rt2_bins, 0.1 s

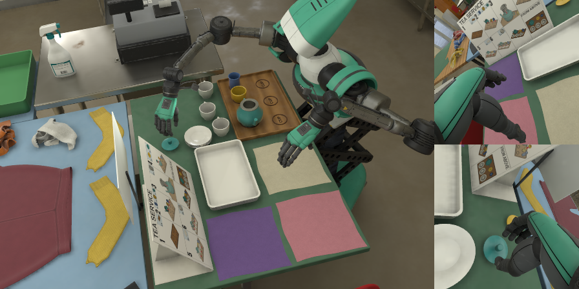R 691 -111 88, -1 0 -100, 74 68 -1, 40, tips 15 19 124, 21 74 125, 4 75 125, -12 75 122, -28 77 109. L 400 332 213, 0 1 -100, -100 0 0, 96, tips 15 12 123, 21 -106 124, 4 -106 125, -13 -107 122, -28 -104 102. Base. Camera 968 1095 1282, -24 -64 -73, -90 43 -7

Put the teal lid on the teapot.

0 133 128 121 128 128 128 148 128 128 128 128 128 128 128 128 128 128 128 128 128 128 128 128 128 128 128 128 128 0 128 128 128 128 128 128 128 128 128 128 128 128 128 128 128 128 128 128
